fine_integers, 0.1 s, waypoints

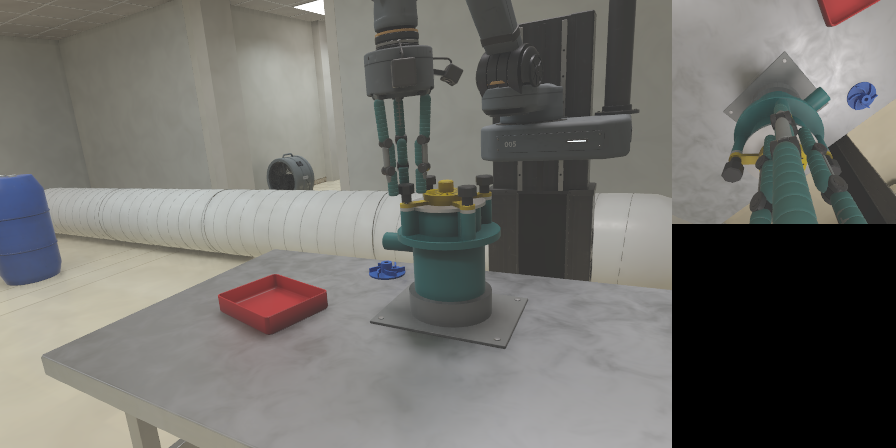R 569 -95 991, -1 1 -100, 1 -100 -1, 33. Camera 1204 192 1104, -81 -54 -23, -54 84 -9
56886,-9530,99124,-31354,-113,98,3318

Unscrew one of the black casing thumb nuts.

56872,-9558,99151,-29368,11196,145,3319
